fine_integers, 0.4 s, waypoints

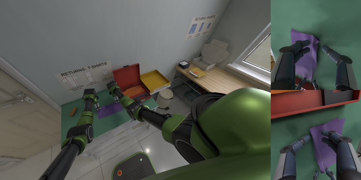R 689 -93 810, -31 -1 -95, -95 5 31, 30, tips 0 -24 146, 12 23 147, -12 23 147. L 686 99 812, -31 0 -95, 95 8 -31, 31, tips 0 25 145, 12 -23 146, -12 -23 146. Base. Camera 107 -34 1615, 59 -29 -75, -43 -90 0
68881,-9346,81005,19959,-20939,-3112,3029,0,-2442,14551,1151,2286,14683,-1151,2307,14668,68612,9906,81165,-19618,-21305,3129,3070,0,2469,14505,1152,-2318,14634,-1151,-2305,14639,0,0,0

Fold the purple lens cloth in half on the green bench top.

68930,-9330,82572,20589,-21599,-2094,3098,0,-2582,14547,1152,2479,14681,-1151,2462,14666,68667,9917,82726,-20209,-21964,2056,3135,0,2604,14503,1151,-2511,14640,-1152,-2476,14637,6,-20,-1
